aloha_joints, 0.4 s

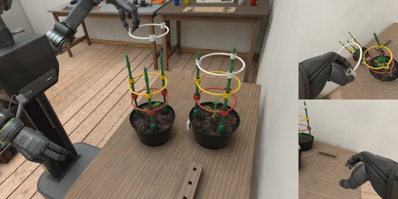R joints 128 75 -121 127 71 -55 81, 491 -241 304, 11 39 -92, 97 -24 2, 39, tips 12 13 105, 20 65 106, 5 65 105, -8 34 55, -18 32 50. L joints 151 56 -120 108 98 -78 51, 484 254 476, 2 0 -100, -100 -6 -2, 12, tips 12 -27 104, 21 -52 105, 5 -51 105, -9 -36 47, -18 -36 43. Torso joints 646. Base. Camera 922 -429 737, -40 68 -62, 90 43 -11
[2.644, 0.982, -2.087, 1.887, 1.708, -1.366, 0.882, 0.14, 0.012, -0.027, 0.104, 0.021, -0.052, 0.105, 0.005, -0.051, 0.105, -0.009, -0.036, 0.047, -0.018, -0.036, 0.043, 2.230, 1.306, -2.109, 2.220, 1.239, -0.963, 1.421, 0.48, 0.012, 0.013, 0.105, 0.020, 0.065, 0.106, 0.005, 0.065, 0.105, -0.008, 0.034, 0.055, -0.018, 0.032, 0.050, 0.646, 0.000, 0.000, 0.000]

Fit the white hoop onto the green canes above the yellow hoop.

[2.570, 0.738, -2.064, 1.841, 1.737, -1.245, 1.014, 0.00, 0.014, -0.039, 0.100, 0.019, -0.044, 0.103, 0.005, -0.046, 0.103, -0.009, -0.036, 0.046, -0.018, -0.036, 0.043, 2.231, 1.306, -2.108, 2.220, 1.241, -0.964, 1.420, 0.48, 0.012, 0.014, 0.105, 0.020, 0.065, 0.106, 0.005, 0.065, 0.105, -0.008, 0.034, 0.054, -0.018, 0.032, 0.050, 0.645, 0.000, 0.000, 0.000]
